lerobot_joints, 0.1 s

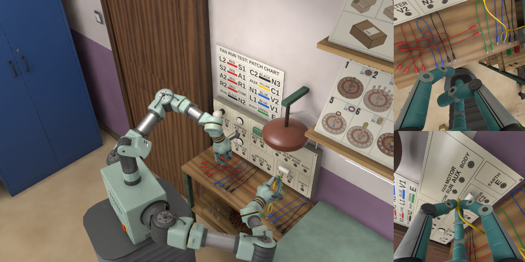R joints 81 47 -110 111 -21 -61 -43, 648 -158 210, 93 35 3, 3 2 -100, 6, tips 0 -13 146, 8 4 146, -10 5 146. L joints 114 26 -106 104 -105 81 -14, 522 59 232, 23 -14 -96, 36 -91 22, 29, tips 0 -29 102, 17 -10 147, -17 -10 146. Torso joints 347. Base. Camera -242 -1092 1551, 36 69 -63, 85 -51 -7
{"right_j1.pos": 80.5, "right_j2.pos": 47.4, "right_j3.pos": -109.5, "right_j4.pos": 111.5, "right_j5.pos": -21.3, "right_j6.pos": -61.2, "right_j7.pos": -43.0, "right_grip.pos": 4, "right_thumb_x.pos": 0.0, "right_thumb_y.pos": -12.6, "right_thumb_z.pos": 146.0, "right_index_x.pos": 7.9, "right_index_y.pos": 4.1, "right_index_z.pos": 146.4, "right_middle_x.pos": -9.6, "right_middle_y.pos": 5.0, "right_middle_z.pos": 145.9, "left_j1.pos": 113.8, "left_j2.pos": 25.6, "left_j3.pos": -106.4, "left_j4.pos": 103.6, "left_j5.pos": -104.6, "left_j6.pos": 81.0, "left_j7.pos": -14.0, "left_grip.pos": 20, "left_thumb_x.pos": 0.0, "left_thumb_y.pos": -28.7, "left_thumb_z.pos": 102.1, "left_index_x.pos": 16.7, "left_index_y.pos": -9.5, "left_index_z.pos": 146.5, "left_middle_x.pos": -16.7, "left_middle_y.pos": -9.6, "left_middle_z.pos": 146.2, "t1.pos": 346.5, "forward.pos": 0.0, "left.pos": 0.0, "turn_left.pos": 0.0}

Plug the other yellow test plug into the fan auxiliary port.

{"right_j1.pos": 81.4, "right_j2.pos": 41.1, "right_j3.pos": -106.7, "right_j4.pos": 103.7, "right_j5.pos": -10.4, "right_j6.pos": -65.4, "right_j7.pos": -46.8, "right_grip.pos": 12, "right_thumb_x.pos": 1.0, "right_thumb_y.pos": 9.2, "right_thumb_z.pos": 132.6, "right_index_x.pos": -17.4, "right_index_y.pos": -12.2, "right_index_z.pos": 125.2, "right_middle_x.pos": 14.7, "right_middle_y.pos": -10.9, "right_middle_z.pos": 125.7, "left_j1.pos": 113.6, "left_j2.pos": 31.1, "left_j3.pos": -105.2, "left_j4.pos": 110.3, "left_j5.pos": -106.6, "left_j6.pos": 82.9, "left_j7.pos": 10.2, "left_grip.pos": 20, "left_thumb_x.pos": 0.0, "left_thumb_y.pos": -28.6, "left_thumb_z.pos": 102.2, "left_index_x.pos": 17.0, "left_index_y.pos": -9.7, "left_index_z.pos": 146.6, "left_middle_x.pos": -17.1, "left_middle_y.pos": -9.9, "left_middle_z.pos": 146.5, "t1.pos": 346.6, "forward.pos": -0.1, "left.pos": 0.0, "turn_left.pos": 0.0}
